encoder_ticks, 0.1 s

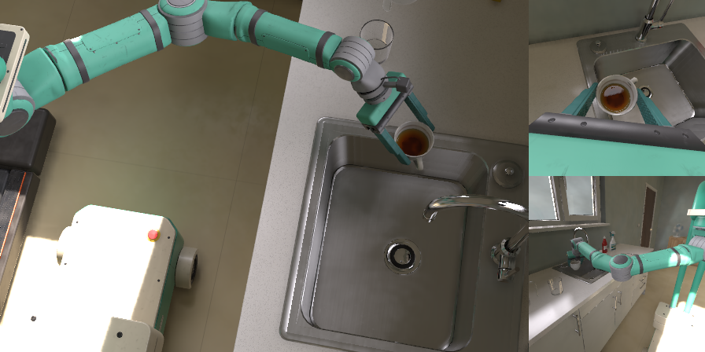R joints 42 78 75 68 101 59 10, 200 -854 1000, -28 -59 -76, -90 43 0, 87. Camera -446 -751 2585, 31 13 -94, 19 -98 -7
2527,2931,2898,2820,3196,2717,2165,87

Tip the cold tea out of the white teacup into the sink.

2527,2920,2906,2856,3190,2717,2175,77
